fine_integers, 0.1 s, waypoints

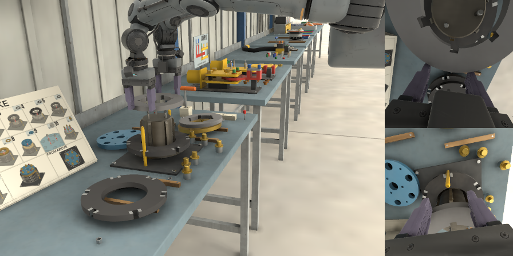R 639 -105 217, 0 5 -100, -100 0 0, 64. L 639 104 217, 0 -3 -100, -100 0 0, 64. Base. Camera 75 1121 523, 34 -88 -32, -94 -35 -3
63912,-10489,21719,-21997,21973,512,6434,63932,10399,21726,22097,-21993,390,6432,0,0,0

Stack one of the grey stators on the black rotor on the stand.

64048,-9613,19010,-21806,21913,879,6400,64094,9254,19162,21787,-21959,675,6400,-29,24,0
